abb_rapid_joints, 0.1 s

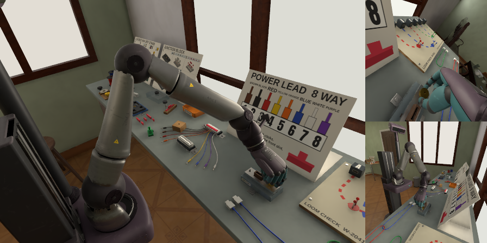R joints -13 32 -31 101 -28 39 87, 528 -186 53, -1 1 -100, 19 -98 -1, 11, tips 16 28 125, 15 63 125, 6 44 63, -9 41 57, -21 40 51. Torso joints 543. Base. Camera 70 -523 650, 38 75 -53, 85 -51 -12
MoveAbsJ [-13.4,32.3,-31.1,100.8,-28.2,39.2,87.4], vmax, fine, tool0;
g_MoveTo 11.1;
Set_thumb [15.5,27.6,124.5];
Set_index [15.5,63.5,125.2];
Set_middle [6.4,43.9,63.4];
Set_ring [-9.5,40.7,56.9];
Set_little [-21.3,40.5,51.5];
Set_torso [543.1];
Set_base [0.0,0.0,0.0];

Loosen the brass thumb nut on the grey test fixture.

MoveAbsJ [-2.2,24.9,-22.3,109.5,-33.2,18.3,62.2], vmax, fine, tool0;
g_MoveTo 0.0;
Set_thumb [16.1,41.5,121.0];
Set_index [17.2,52.6,121.4];
Set_middle [6.4,44.8,62.7];
Set_ring [-10.0,41.6,56.4];
Set_little [-21.1,40.8,51.0];
Set_base [-0.1,-0.1,0.0];
